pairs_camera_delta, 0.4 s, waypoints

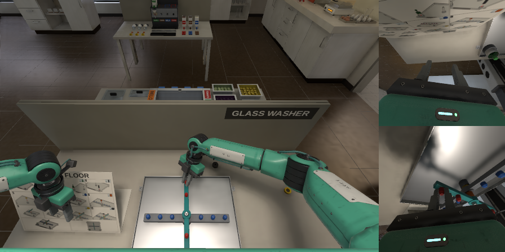R -15 257 796, -25 89 38, 71 44 -55, 14. L -427 294 580, -10 87 48, 95 23 -21, 53. Base. Head 0 48. Camera 867, 0 -67 -74

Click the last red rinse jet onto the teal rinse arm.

R: position x=+3 y=-10 z=-13 rotation rx=+7.8 ry=+0.7 rz=-0.1 grip=-13 | L: position x=+0 y=-2 z=+1 rotation rx=-0.1 ry=+0.0 rz=+0.0 | base forward=+0 left=+0 turn_left=+0.0
